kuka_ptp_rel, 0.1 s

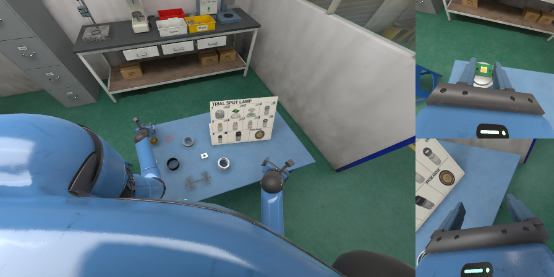R joints -12 -21 127 -29 -65 -143, 451 -237 160, 71 -30 -64, -39 -92 0, 94. L joints 45 7 80 17 -31 159, 520 603 79, 70 48 -52, 56 -83 0, 39. Torso joints 788. Base. Camera 94 21 849, 50 16 -85, 31 -95 0

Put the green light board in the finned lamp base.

R: PTP_REL {A1 -0.06, A2 0.01, A3 0.00, A4 -0.05, A5 -0.03, A6 0.04}
L: PTP_REL {A1 0.07, A2 -0.13, A3 0.14, A4 0.12, A5 -0.04, A6 -0.13}
L: GRIP(0.3)
